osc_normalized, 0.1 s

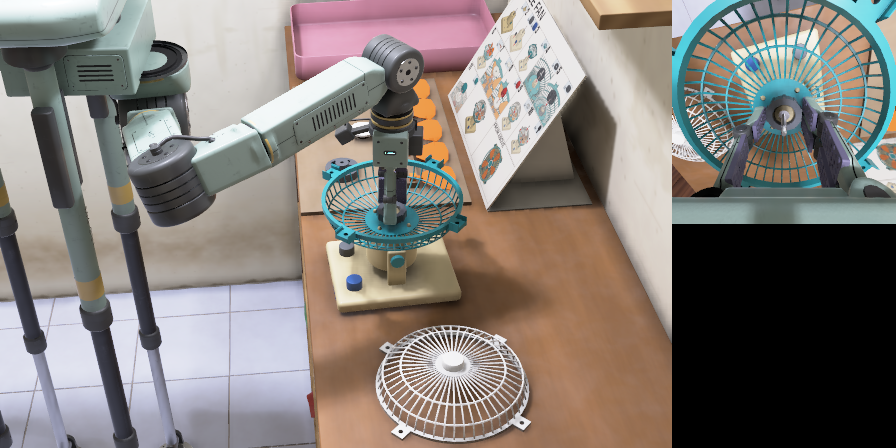R 613 -147 148, 0 0 -100, 9 100 0, 46. Base. Camera 578 -1473 1084, -3 81 -59, 100 2 -3

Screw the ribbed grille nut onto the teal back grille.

[0.000, 0.000, 0.000, -0.001, -0.001, -0.331, 0.39, 0.000, 0.000, 0.000]
